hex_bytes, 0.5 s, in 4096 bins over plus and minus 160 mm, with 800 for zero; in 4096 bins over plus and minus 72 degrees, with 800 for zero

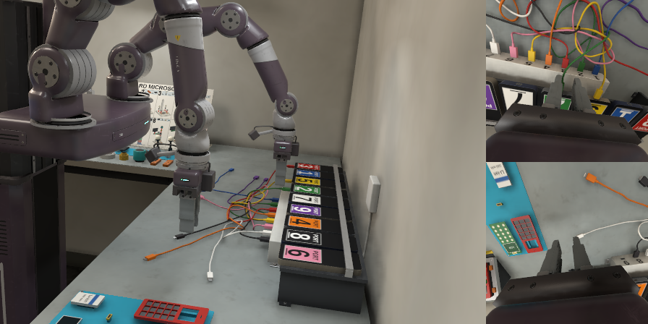R -81 385 906, 0 100 0, 15 0 99, 25. L 141 408 1331, 2 100 -1, 12 0 99, 22. Base. Camera 523, 2 26 96, 100 -8 0

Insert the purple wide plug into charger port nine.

9026F27F7800800800BC4978E257D37F77FF554B42800800800
